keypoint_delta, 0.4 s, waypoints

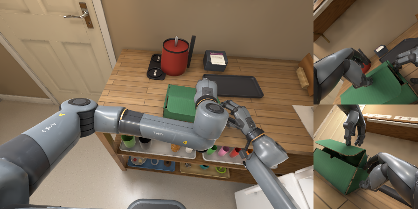R 282 530 369, -44 59 68, -10 -78 61, 36, tips 17 21 124, 26 74 125, 6 73 125, -13 40 66. L 185 432 380, 8 87 49, -16 50 -85, 42, tips 17 -18 123, 26 -77 125, 6 -77 125, -13 -41 66. Base. Head 2 52. Camera 592, 0 79 62, 100 0 0

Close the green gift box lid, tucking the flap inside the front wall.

R500504500499490507502513490t500500500i499489498m500500500r500501499 L479504449517482545520469523t499500500i500501500m500500500r500500500 B500500500
